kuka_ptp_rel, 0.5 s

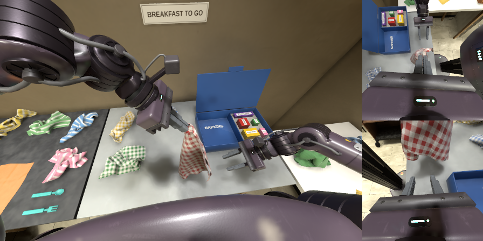R joints 103 108 -125 129 -56 30 22, 274 -231 159, 1 77 -63, 100 -1 0, 40. L joints 104 40 -69 128 -65 29 95, 314 -43 404, -10 -60 -79, -98 18 -1, 2. Torso joints 767. Base. Head -8 52. Camera 128 -12 671, 61 -8 -79, -14 -99 0

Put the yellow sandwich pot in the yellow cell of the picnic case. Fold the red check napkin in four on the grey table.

R: PTP_REL {A1 -5.20, A2 -0.30, A3 -1.43, A4 -1.77, A5 6.95, A6 6.66, A7 -2.35}
L: PTP_REL {A1 1.68, A2 2.02, A3 9.95, A4 8.42, A5 3.09, A6 -1.75, A7 20.15}
L: GRIP(0.0)
